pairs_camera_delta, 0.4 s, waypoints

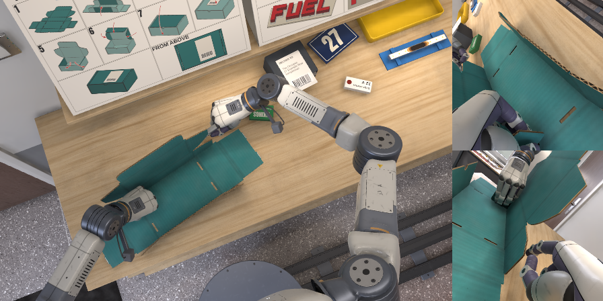R -23 -61 1357, -31 34 89, -89 23 -40, 0, tips 33 78 94, 29 109 122, 5 40 64, -10 38 59, -22 38 54. L -233 163 1316, -18 14 97, -86 46 -22, 0, tips 15 -38 124, 17 -51 125, 5 -49 123, -12 -46 120, -21 -46 107. Base. Camera 1332, -1 -24 -97

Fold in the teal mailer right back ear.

R: position x=+25 y=+39 z=-6 rotation rx=+1.3 ry=-0.4 rz=+5.8 thumb thumb_x=+0 thumb_y=+0 thumb_z=+0 middle middle_x=+0 middle_y=+0 middle_z=+0 ring ring_x=+0 ring_y=+0 ring_z=+0 little little_x=+0 little_y=+0 little_z=+0 | L: position x=-4 y=+7 z=+18 rotation rx=-2.8 ry=+0.4 rz=-0.7 thumb thumb_x=+4 thumb_y=-27 thumb_z=-12 index index_x=+3 index_y=+15 index_z=-7 middle middle_x=+0 middle_y=+3 middle_z=-1 ring ring_x=+0 ring_y=+0 ring_z=+0 little little_x=-7 little_y=-1 little_z=+1 | base forward=+0 left=+0 turn_left=+0.0
